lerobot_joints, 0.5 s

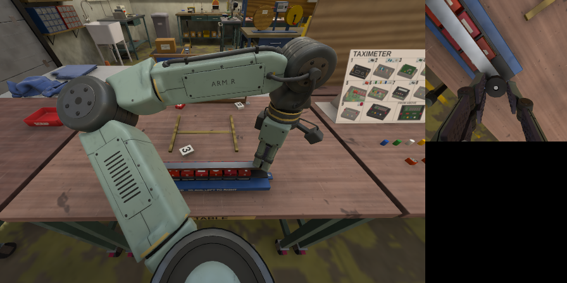R joints -45 114 58 127 -128 -98 -146, 495 -147 94, 0 0 -100, 82 -57 0, 31. Torso joints 547. Base. Head 0 45. Camera 237 0 420, 71 0 -71, 0 -100 0
{"j1.pos": -44.9, "j2.pos": 113.6, "j3.pos": 58.5, "j4.pos": 126.8, "j5.pos": -127.8, "j6.pos": -98.3, "j7.pos": -146.5, "grip.pos": 25, "t1.pos": 547.5, "forward.pos": 0.0, "left.pos": 0.0, "turn_left.pos": 0.0, "pan.pos": -0.1, "tilt.pos": 44.9}

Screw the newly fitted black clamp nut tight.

{"j1.pos": -40.1, "j2.pos": 106.2, "j3.pos": 55.8, "j4.pos": 127.0, "j5.pos": -124.4, "j6.pos": -105.2, "j7.pos": -104.6, "grip.pos": 19, "t1.pos": 547.0, "forward.pos": 0.1, "left.pos": 0.0, "turn_left.pos": 0.0, "pan.pos": -0.2, "tilt.pos": 44.9}
